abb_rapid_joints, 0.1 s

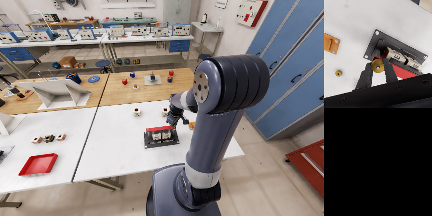R joints -2 22 112 0 47 139, 390 12 154, 0 0 -100, -68 74 0, 27. Torso joints 576. Base. Head -8 48. Camera 19 142 750, 66 -9 -74, -14 -99 0
MoveAbsJ [-2.0,21.8,111.7,-0.1,46.6,139.4], vmax, fine, tool0;
g_MoveTo 26.8;
Set_torso [576.1];
Set_base [0.0,0.0,0.0];
Set_head [-8.0,47.9];

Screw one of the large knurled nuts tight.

MoveAbsJ [-2.1,21.8,111.7,0.0,46.6,165.4], vmax, fine, tool0;
g_MoveTo 41.8;
Set_base [0.0,0.1,0.0];
